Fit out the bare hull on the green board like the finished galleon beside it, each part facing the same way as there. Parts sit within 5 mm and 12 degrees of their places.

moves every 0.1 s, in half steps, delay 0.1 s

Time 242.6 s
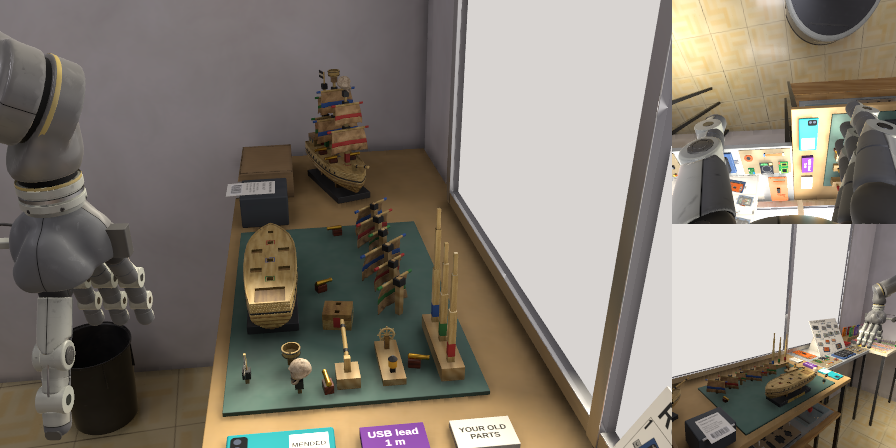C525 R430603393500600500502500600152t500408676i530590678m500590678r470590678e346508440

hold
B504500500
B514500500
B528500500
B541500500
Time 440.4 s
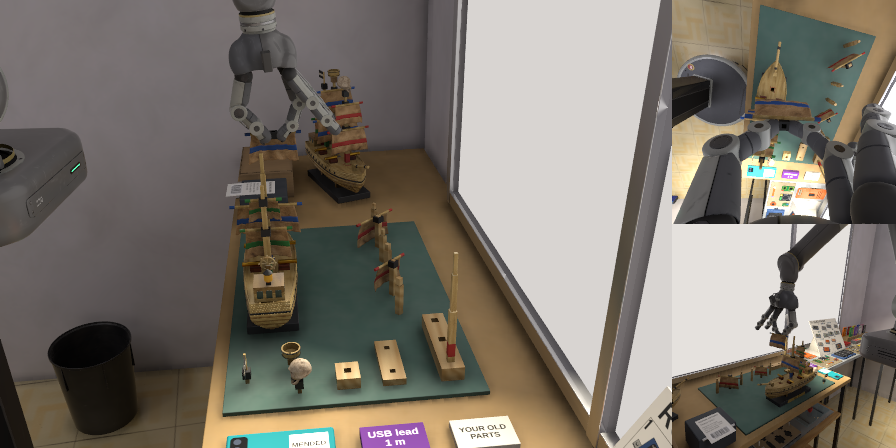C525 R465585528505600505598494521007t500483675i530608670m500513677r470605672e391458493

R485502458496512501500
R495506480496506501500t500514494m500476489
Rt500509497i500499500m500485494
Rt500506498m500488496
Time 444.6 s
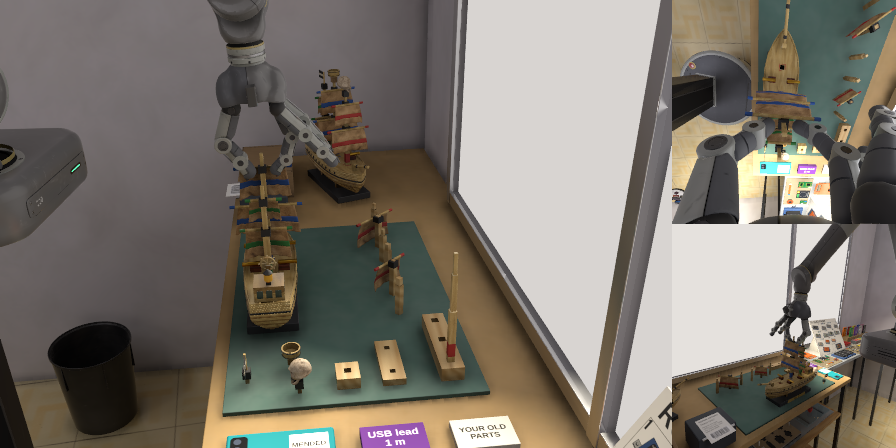C525 R463595513505600503599495513023t500476676i530615664m500522678r470617664e392457490

Rr500506495
hold
Ri500501499
R500498500
R500484500
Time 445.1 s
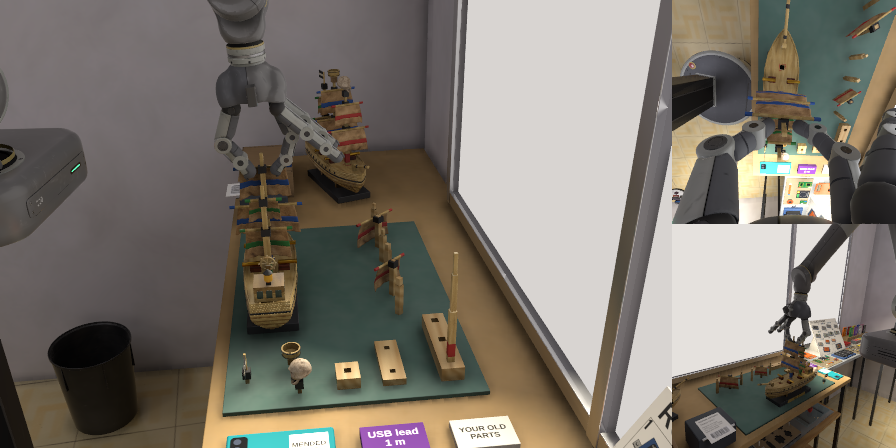C525 R463595513505600503599495513023t500476675i530624657m500522678r470625657e392457490

R500466500
R499450498
R501444497
R512452492
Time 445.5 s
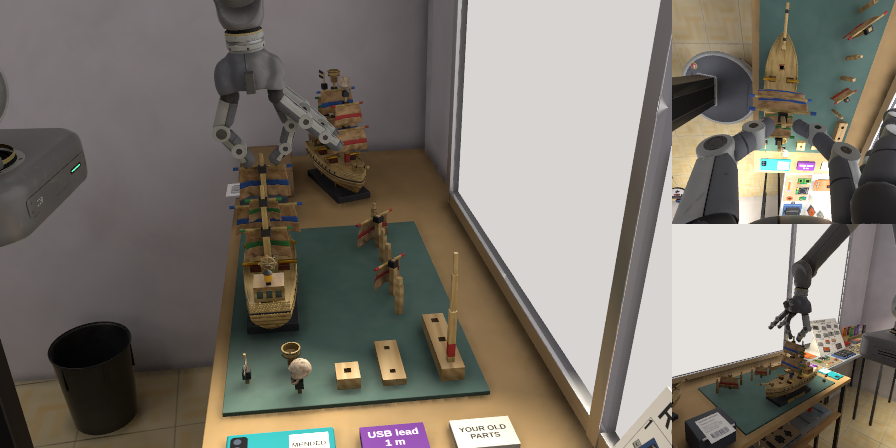C525 R463587513505600503599494513023t500476675i530625657m500522678r470625657e387455484

R526468482
R547482464500502500500
R567490449
R578500439497502499500
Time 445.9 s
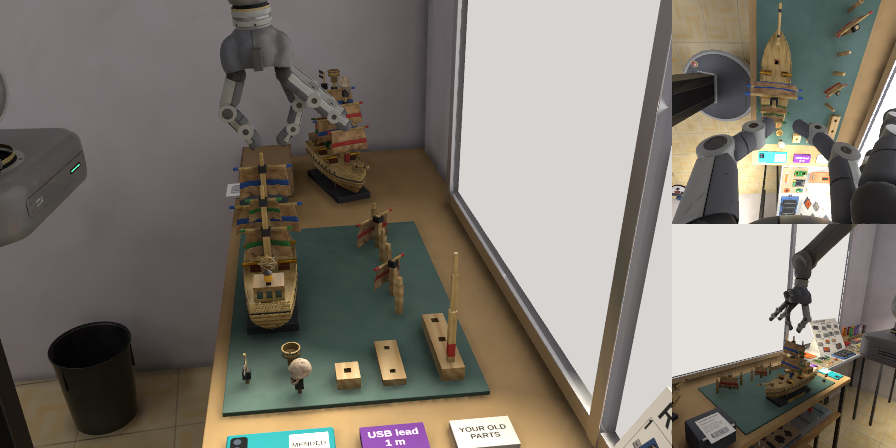C525 R470581507505600503599494512023t500476675i530625657m500522678r470625657e390455483

R580508438
R582512437e558526526
R582514437499502498500e561530523
R582516437e564532513
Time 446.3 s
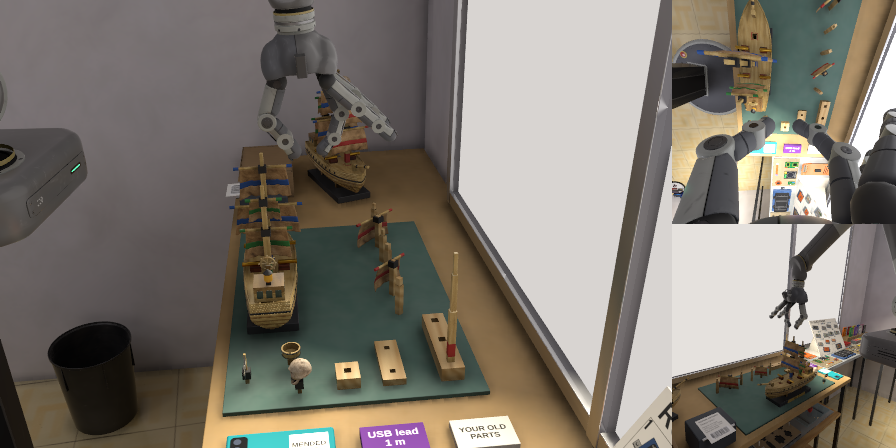C525 R489582494505600502599494512023t500476675i530625657m500522678r470625657e403461489

R580518438e568532506
R580522438
R580524438499502496500
R579526441
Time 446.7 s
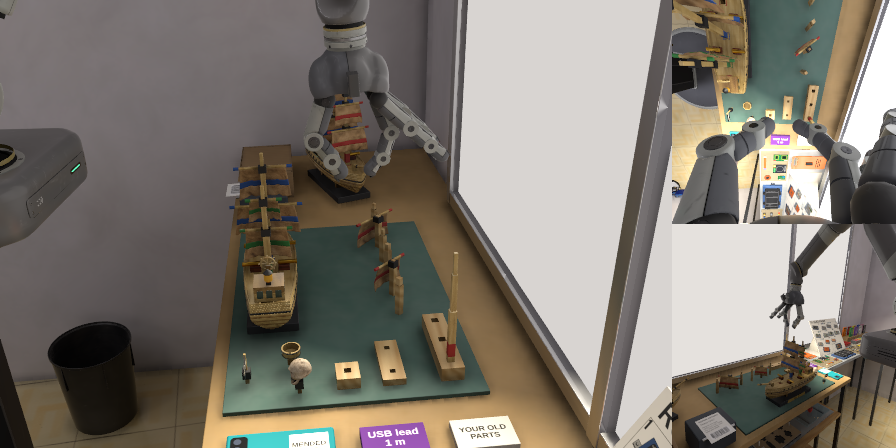C525 R504586482505600502599494511023t500476675i530625657m500522678r470625657e416467490

R579528441
R579532441501502496500
R577536441
R570538446
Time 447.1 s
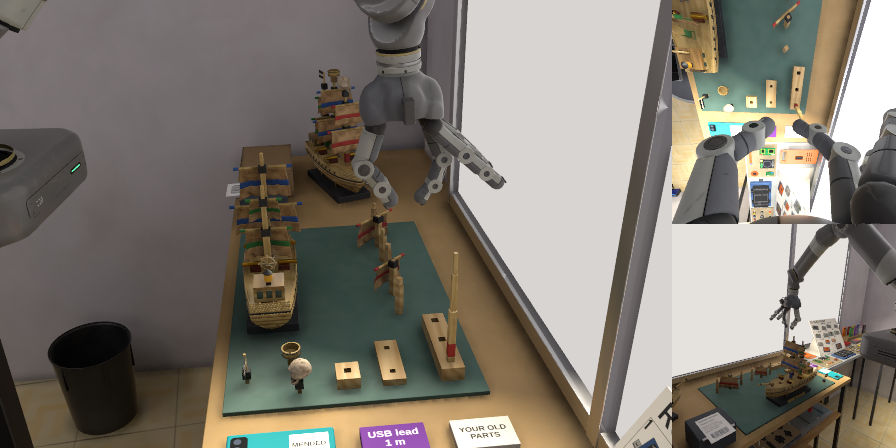C525 R522593469507600502599493510023t500476675i530625657m500522678r470625657e432478487

R562542453
R542538468499502496500
R522532484
R507516495
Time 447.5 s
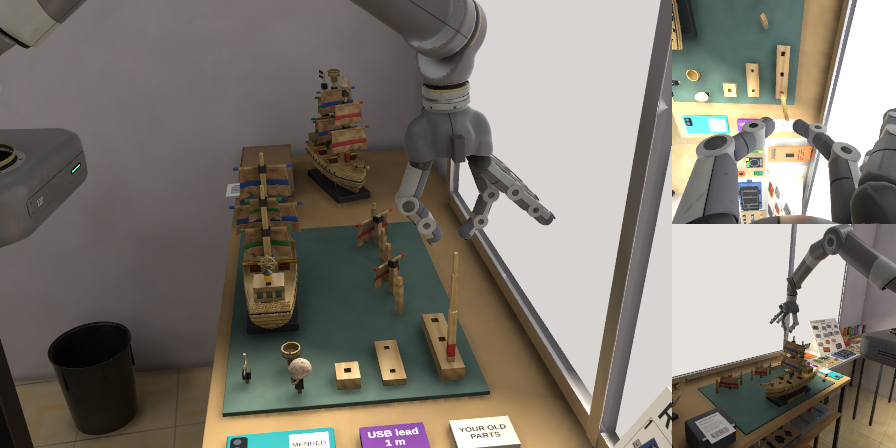C525 R536602458508600501599492509023t500476675i530625657m500522678r470625657e445490481

hold
hold
hold
hold
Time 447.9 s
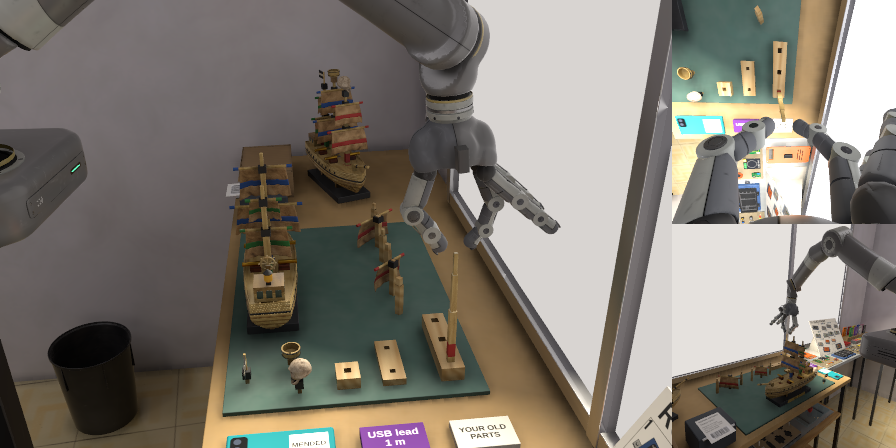C525 R536604458509600501599491509023t500476675i530625657m500522678r470625657e445490481

hold
hold
R500512500e505510507
R500528500
R503544501500498500500
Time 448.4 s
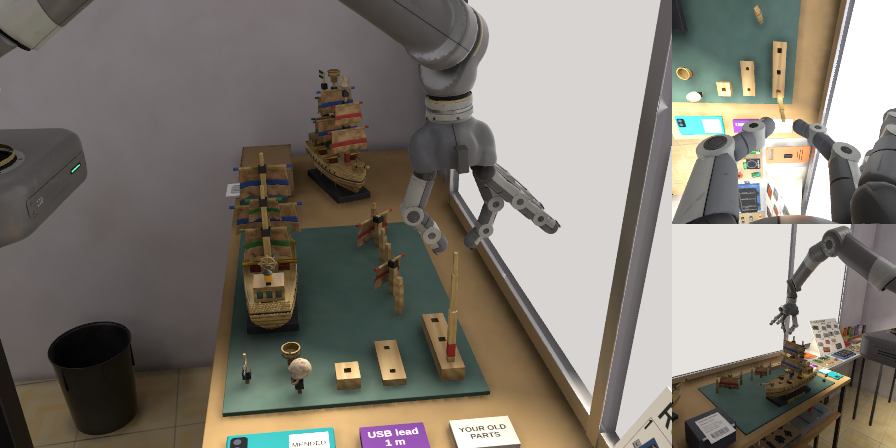C525 R536604458509600501599491509023t500476675i530625657m500522678r470625657e445491482

R502550499
R500554500
R500554500
R500550500
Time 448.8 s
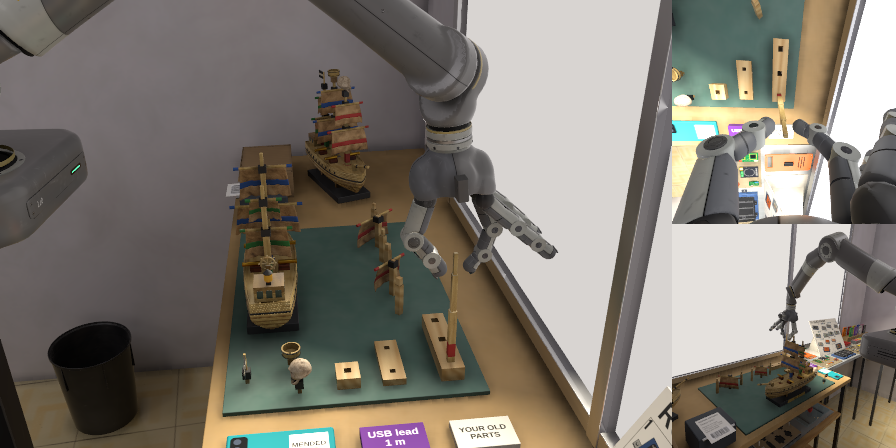C525 R536615458509600501599491510023t500476675i530625657m500522678r470625657e449496482

R499544498
R499532498
R500520500
R501510502
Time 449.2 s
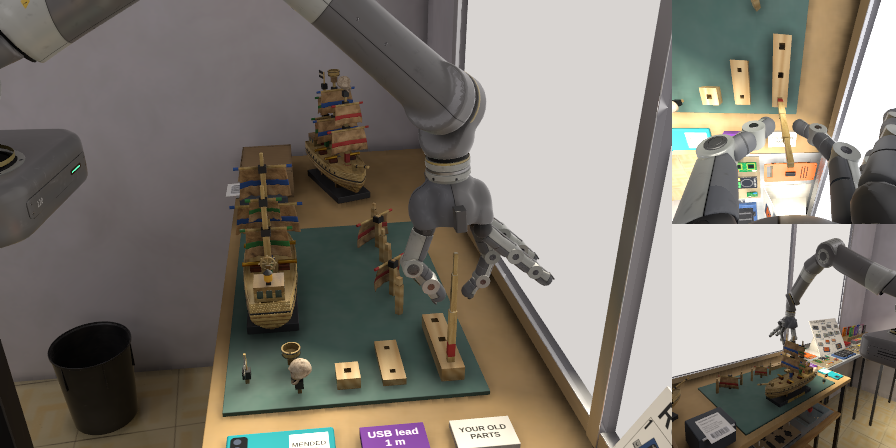C525 R536625458508600501599491510023t500476675i530625657m500522678r470625657e452501481

hold
hold
Rt500503501m500496500
Rt500504501m500495500
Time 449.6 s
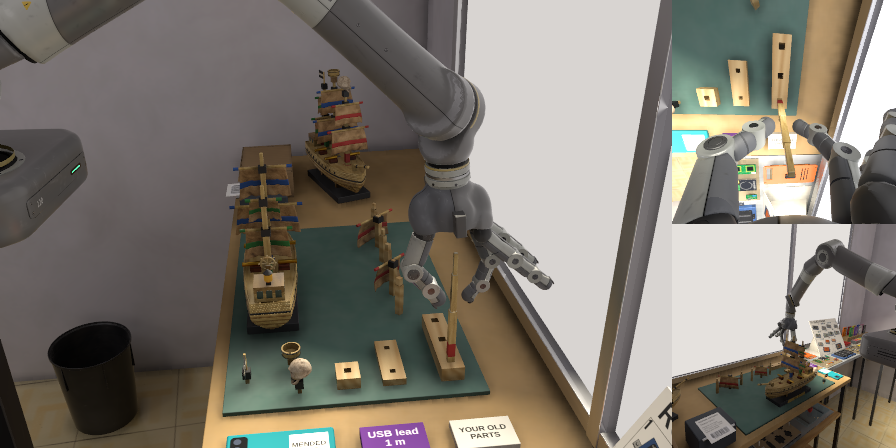C525 R537626458509600501599491510023t500476675i530625657m500522678r470625657e452502481

Rt500504500m500495500
Rt500505500m500495500
Rt500506500m500495500
Rm500495500
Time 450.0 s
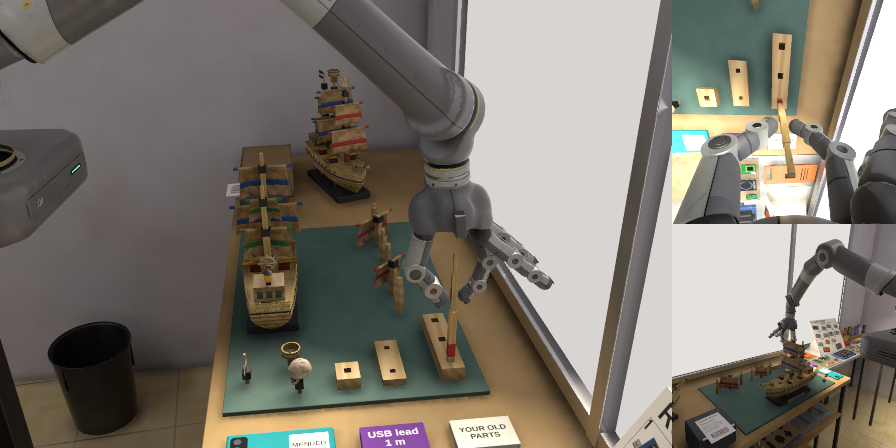C525 R537626458509600501599491510012t500480676i530625657m500516678r470625657e452502481

Rt500505500m500495500
Rt500505500m500495500
Rt500504498i500499501m500493497
Rt500511495i500494505m500482491r500497503
Rt500518491i500493506m500471484r500493506
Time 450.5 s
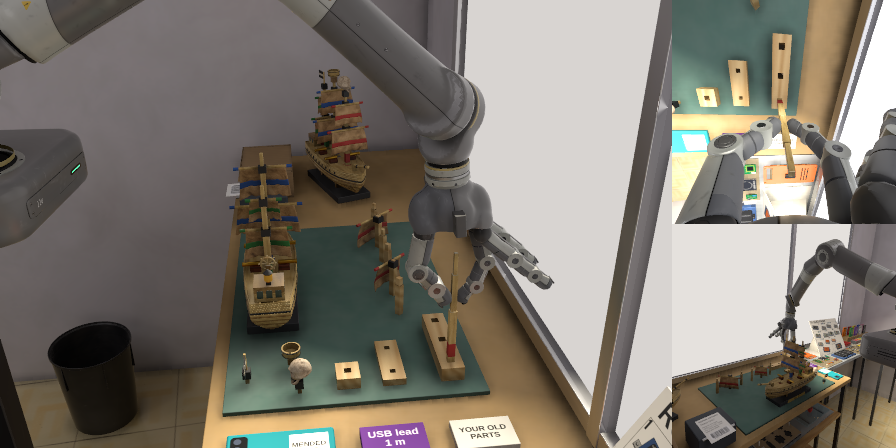C525 R537626458509600501599491510005t500485677i530625657m500513679r470625657e452502481

Rt500520490i500493506m500470483r500491508
Rt500520490i500492506m500470483r500492506
Ri500492506r500492506
Ri500492506r500493505
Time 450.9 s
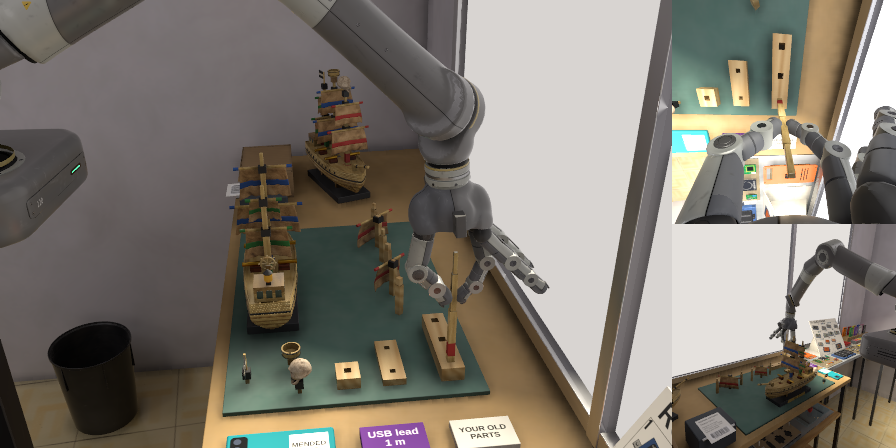C525 R537626458509600501599491510002t500486675i530617664m500511678r470616665e452502481

Ri500492505
Ri500492505
R500496500
R500484500i500493504r500502499
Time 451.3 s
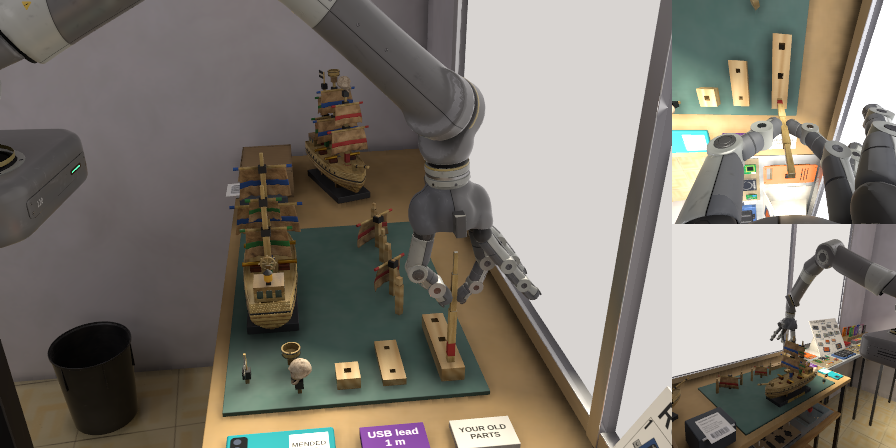C525 R537626458509600501599491510002t500486675i530606671m500511678r470606671e452502481

R500468500
R498454501
R493446505i500497501
R481444524e472464523
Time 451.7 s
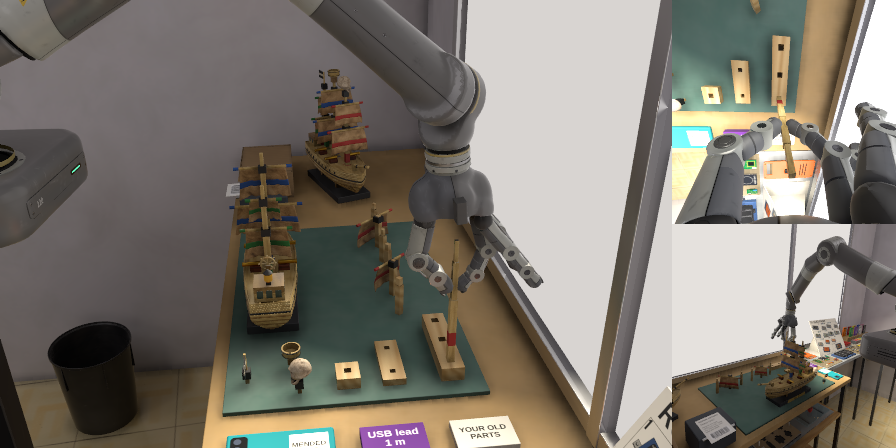C525 R536618458509600501599491510002t500486675i530600674m500511678r470608670e449496481

R467446544i500498501
R456448567i500496501
R448452575
R446456582
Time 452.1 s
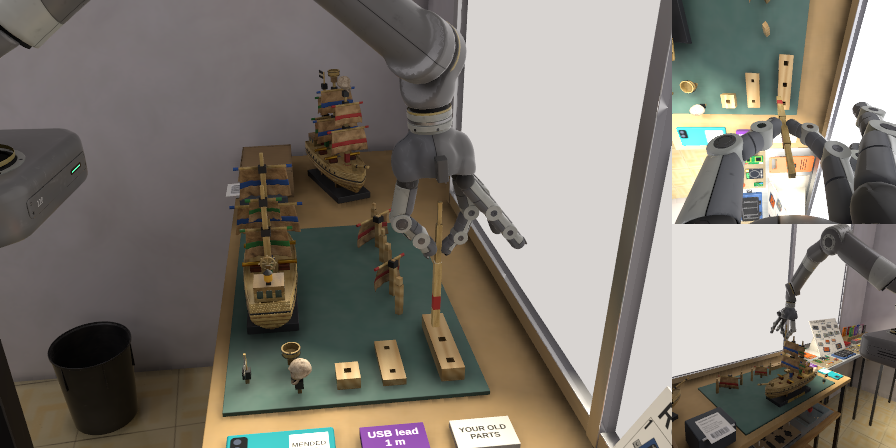C525 R528607469509600501599490510002t500486675i530596676m500511678r470608670e438485489

R445460585
R446466587
R444468588
R441472586
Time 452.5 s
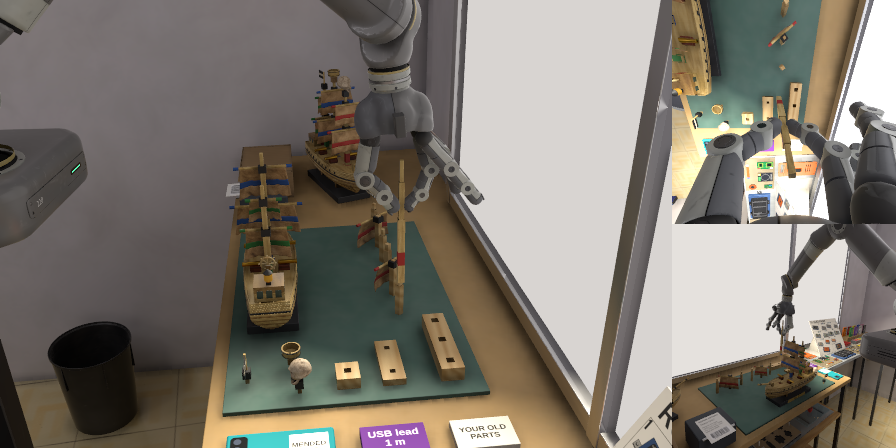C525 R518599486510600501599490510002t500486675i530594676m500511678r470608670e428478495

R439474585e439472532
R436478582
R431480581
R428482578
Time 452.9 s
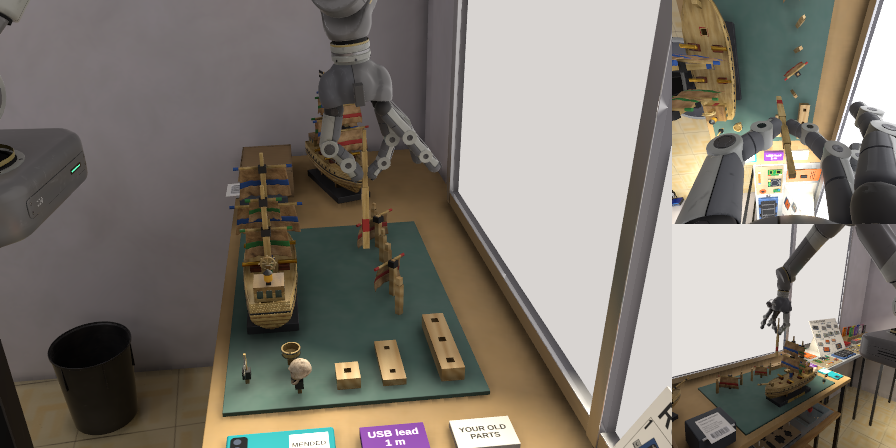C525 R504593504509600501599491510002t500486675i530594676m500511678r470608670e414471501

R425486575
R418494569
R414500564
R409508555
